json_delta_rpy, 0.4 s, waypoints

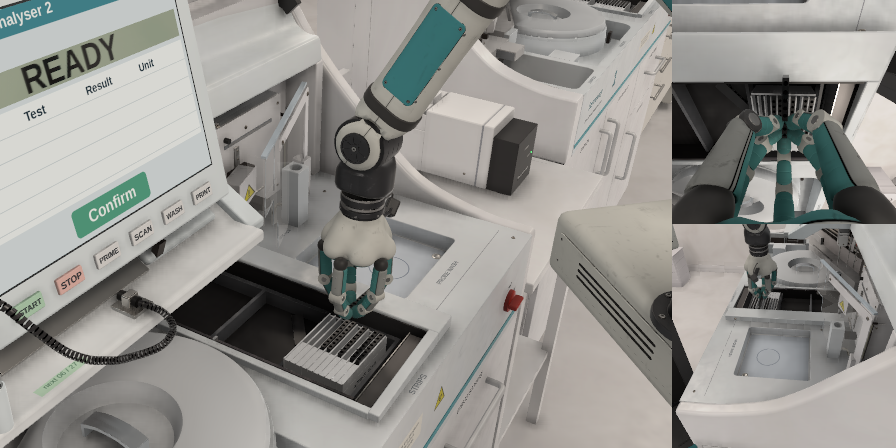R 332 404 91, -5 6 -100, -99 16 6, 8, tips 0 -13 146, 15 -3 146, 6 8 146, -8 11 146, -8 -3 146. Camera -553 695 792, 82 -24 -52, -26 -96 4

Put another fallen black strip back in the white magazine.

{"arm": {"position": {"x": -29.6, "y": 29.8, "z": -11.9}, "rotation": {"roll": 0.4, "pitch": 0.6, "yaw": -0.5}, "grip": 0.00, "thumb": {"thumb_x": 0.0, "thumb_y": 5.3, "thumb_z": -2.8}, "index": {"index_x": -8.4, "index_y": -3.7, "index_z": -3.7}, "middle": {"middle_x": -10.0, "middle_y": -5.0, "middle_z": -5.0}, "ring": {"ring_x": 4.2, "ring_y": -5.2, "ring_z": -3.1}, "little": {"little_x": 13.0, "little_y": 6.0, "little_z": -9.0}}}
